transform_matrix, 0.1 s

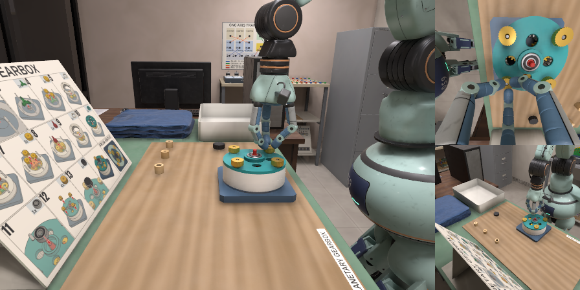R 286 108 96, 0 0 -100, 96 -29 0, 11, tips 0 -13 144, 13 5 144, -10 8 144. Base. Camera 286 726 288, 18 -93 -31, -98 -19 1
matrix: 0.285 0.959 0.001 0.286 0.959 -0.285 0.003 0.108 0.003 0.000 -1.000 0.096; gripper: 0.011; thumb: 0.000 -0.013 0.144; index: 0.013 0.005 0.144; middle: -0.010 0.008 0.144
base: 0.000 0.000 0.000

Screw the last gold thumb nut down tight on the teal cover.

matrix: 0.248 0.969 -0.001 0.286 0.969 -0.248 0.001 0.108 0.001 -0.001 -1.000 0.095; gripper: 0.000; thumb: 0.000 0.000 0.137; index: -0.008 -0.004 0.131; middle: 0.008 -0.005 0.131
